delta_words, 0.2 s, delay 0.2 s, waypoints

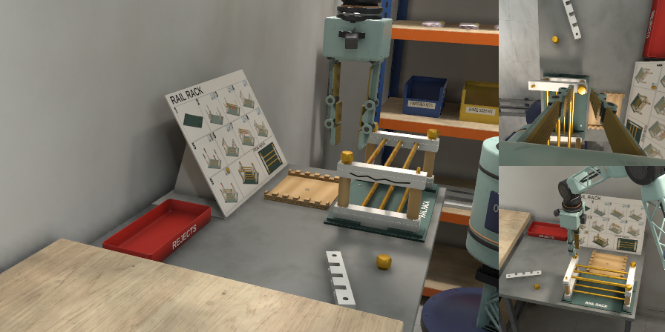R 220 313 1142, 0 100 -1, -89 0 46, 45. Base. Camera 1316, 1 32 95, 100 -3 0

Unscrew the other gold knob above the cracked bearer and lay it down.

R down 3 tipaway 1 B500500500
